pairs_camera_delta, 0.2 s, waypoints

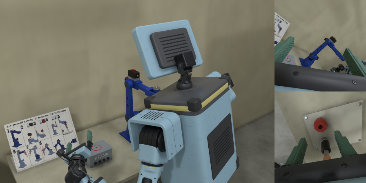R 299 243 1993, 0 92 40, -56 -33 76, 62. L -267 221 1311, -9 -56 82, 82 -52 -26, 110. Base. Camera 1133, -1 -92 -39

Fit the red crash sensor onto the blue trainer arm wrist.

R: position x=+2 y=+29 z=+11 rotation rx=+0.2 ry=+0.0 rz=+0.1 | L: position x=+1 y=+0 z=+0 rotation rx=-0.1 ry=+0.0 rz=+0.0 | base forward=+0 left=+0 turn_left=+0.0
